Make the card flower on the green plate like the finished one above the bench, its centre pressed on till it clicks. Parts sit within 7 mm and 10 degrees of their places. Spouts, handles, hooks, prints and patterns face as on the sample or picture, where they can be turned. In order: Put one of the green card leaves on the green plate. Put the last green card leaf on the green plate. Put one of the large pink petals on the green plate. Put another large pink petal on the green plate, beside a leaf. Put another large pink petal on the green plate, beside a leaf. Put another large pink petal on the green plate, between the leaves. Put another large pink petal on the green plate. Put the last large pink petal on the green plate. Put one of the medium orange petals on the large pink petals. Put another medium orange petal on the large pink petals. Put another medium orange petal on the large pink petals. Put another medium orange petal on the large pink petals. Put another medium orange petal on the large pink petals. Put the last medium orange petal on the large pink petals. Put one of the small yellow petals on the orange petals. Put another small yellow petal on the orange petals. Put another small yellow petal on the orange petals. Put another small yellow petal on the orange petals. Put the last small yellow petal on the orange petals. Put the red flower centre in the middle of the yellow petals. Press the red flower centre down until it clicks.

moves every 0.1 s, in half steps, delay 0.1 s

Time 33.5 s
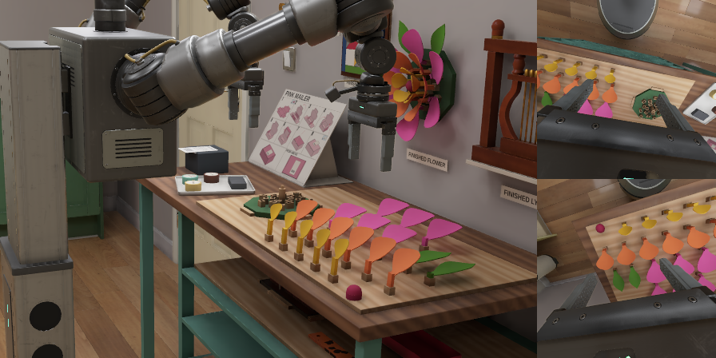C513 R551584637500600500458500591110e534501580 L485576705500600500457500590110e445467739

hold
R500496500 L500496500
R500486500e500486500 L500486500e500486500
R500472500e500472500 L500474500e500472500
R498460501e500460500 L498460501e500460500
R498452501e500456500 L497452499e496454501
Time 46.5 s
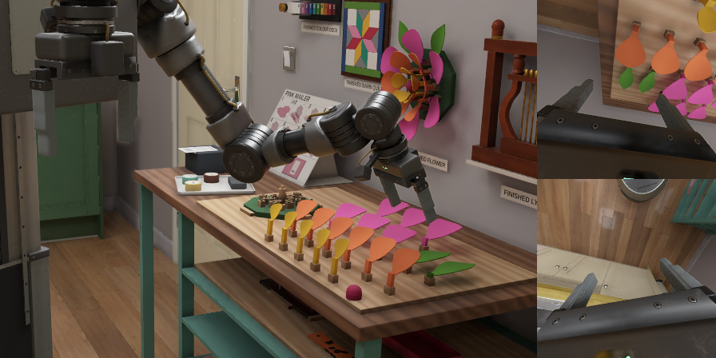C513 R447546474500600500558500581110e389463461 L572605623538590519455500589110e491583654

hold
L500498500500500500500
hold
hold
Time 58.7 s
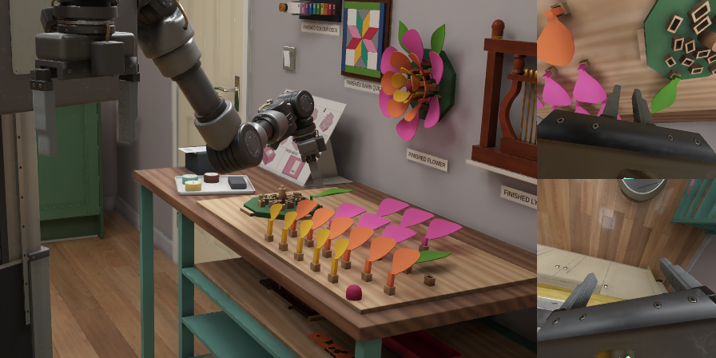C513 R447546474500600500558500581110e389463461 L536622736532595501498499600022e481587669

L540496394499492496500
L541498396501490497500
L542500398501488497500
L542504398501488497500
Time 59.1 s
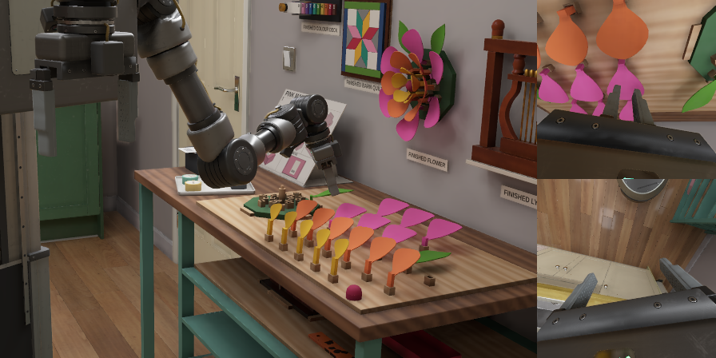C513 R447546474500600500558500581110e389463461 L544621714534594504490499600022e476591656

L542506400501486497500
L542506400500484500500
L542508400500484500500
L542510400499486503500
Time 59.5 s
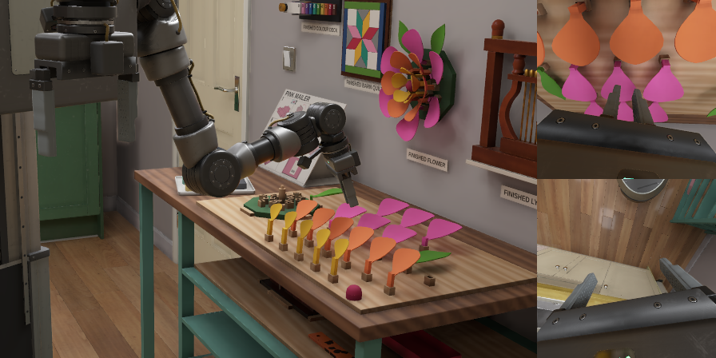C513 R447546474500600500558500581110e389463461 L553622693533594509479498598022e469595655

L544512399499486504500
L543514402498486507500
L543518402496486508500
L543520402495486508500
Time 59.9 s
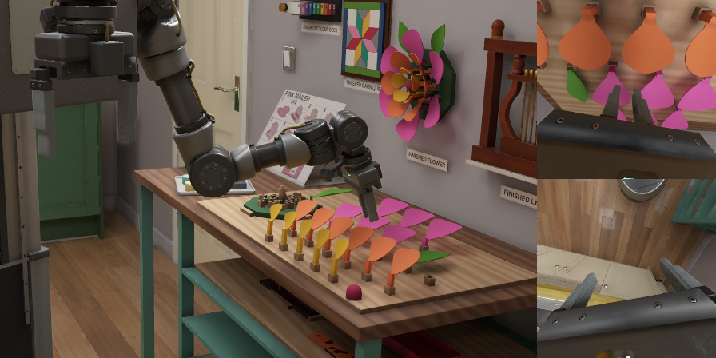C513 R447546474500600500558500581110e389463461 L562625672528595511470498595022e472593659

L543522402493486511500
L541526409494488513500
L538532416492488513500
L529536439493488511500
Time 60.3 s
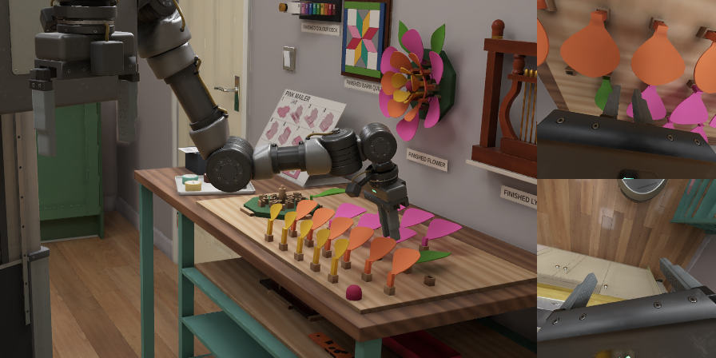C513 R447546474500600500558500581110e389463461 L570631653518598510461498592022e483588654

L521538458495490508500
L512532479496492506500
L505522492
L502512499
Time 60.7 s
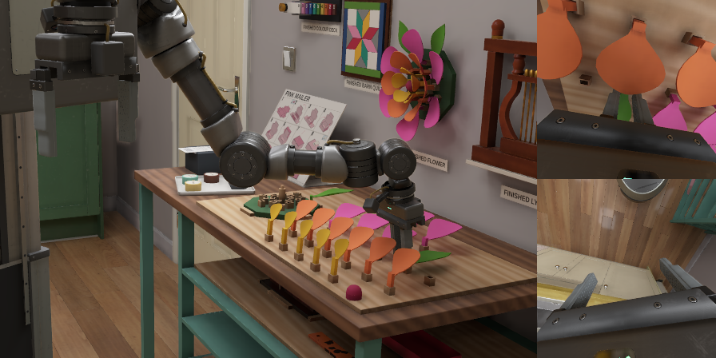C513 R447546474500600500558500581110e389463461 L573638647513599508455499589022e489585649

hold
hold
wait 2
L501504504
L504510505
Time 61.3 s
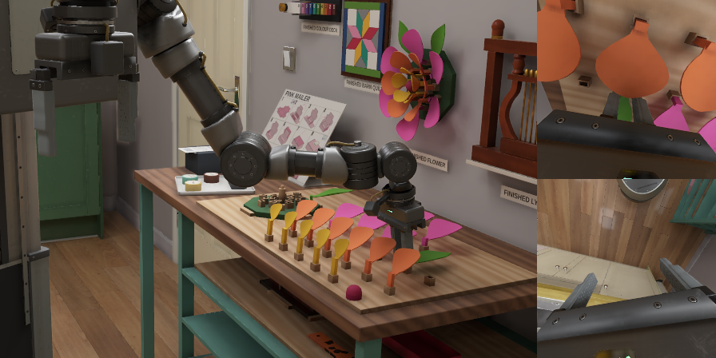C513 R447546474500600500558500581110e389463461 L573638647514599508456499590022e489585649

L504512505
L503512501500500500496
L503508501
L502504499500500500496
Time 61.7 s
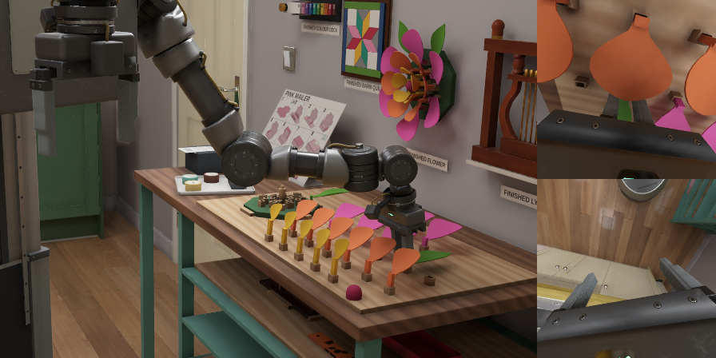C513 R447546474500600500558500581110e389463461 L574641648513599508456499590018e489585649

L500502500500500500496
L500500500500500500496
L498500501500500500497
L500500500500500500497
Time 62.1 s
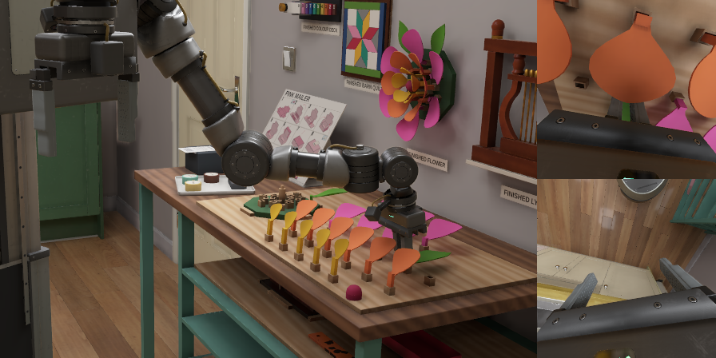C513 R447546474500600500558500581110e389463461 L574641648513599508456499590013e489585649

L500500500500500500497
L500500500500500500497
hold
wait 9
L500490500
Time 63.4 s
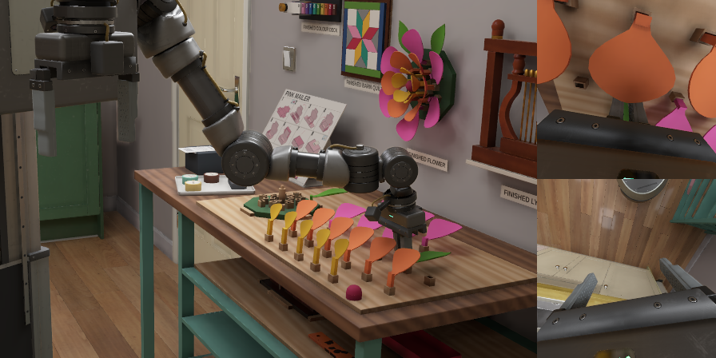C513 R447546474500600500558500581110e389463461 L574641648513599508456499590010e489585649

L500478500
L503462501
L504454505500498500500
L500450517499494498500
